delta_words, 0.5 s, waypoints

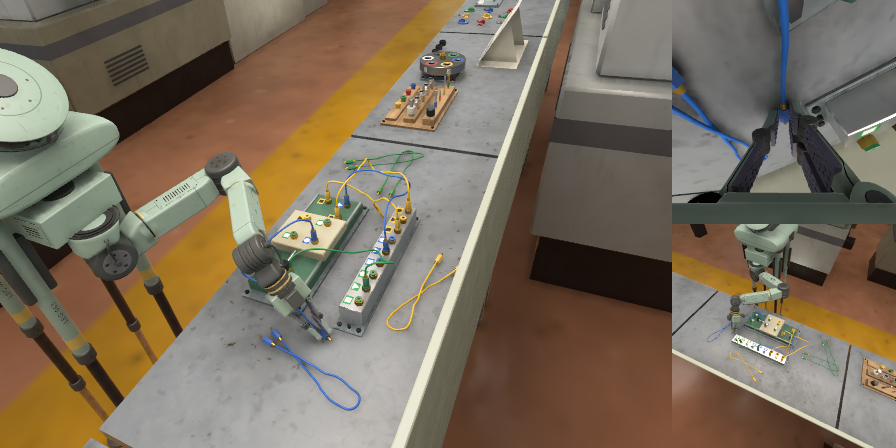R -120 867 677, 50 84 -21, 74 -28 62, 13. Base. Camera 893, -6 63 77, 100 9 0

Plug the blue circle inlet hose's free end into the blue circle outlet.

R right 5 up 120 away 8 tipnear 20 ccw 22 tipleft 7 close 13 B500500500
